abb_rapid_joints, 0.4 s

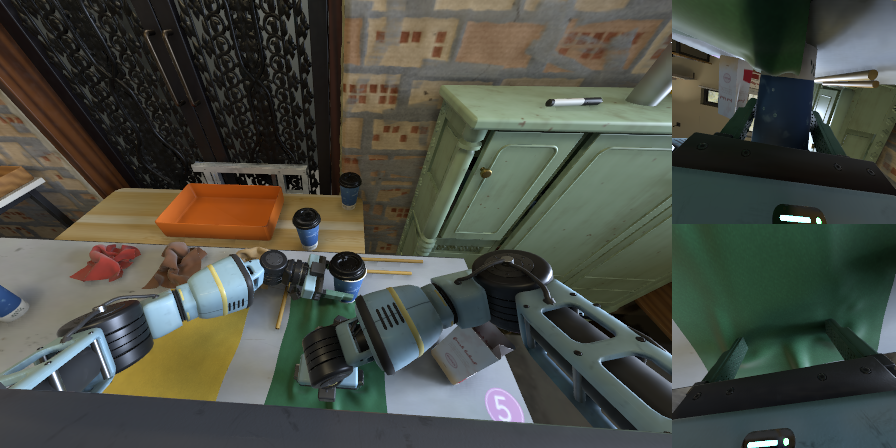R joints 88 6 -113 109 60 -76 112, 267 25 13, 1 0 -100, 0 -100 0, 110. L joints 65 28 -74 75 139 -42 83, 483 -13 77, -1 -96 -26, 100 -1 -1, 71. Torso joints 460. Base. Head 3 45. Camera 161 4 629, 71 4 -71, 5 -100 0
T_ROB_R: MoveAbsJ [87.9,5.8,-112.7,109.1,59.8,-75.8,112.0], vmax, fine, tool0;
T_ROB_R: g_MoveTo 109.7;
T_ROB_L: MoveAbsJ [65.0,27.8,-74.0,74.6,138.5,-42.4,83.2], vmax, fine, tool0;
T_ROB_L: g_MoveTo 70.9;
Set_torso [459.6];
Set_base [0.0,0.0,0.0];
Set_head [3.1,45.0];

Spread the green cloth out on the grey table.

T_ROB_R: MoveAbsJ [87.3,5.7,-113.1,108.5,59.7,-75.4,112.1], vmax, fine, tool0;
T_ROB_R: g_MoveTo 110.0;
T_ROB_L: MoveAbsJ [65.4,26.9,-73.2,72.4,138.7,-43.5,82.3], vmax, fine, tool0;
T_ROB_L: g_MoveTo 68.3;
Set_base [-0.1,0.0,0.0];
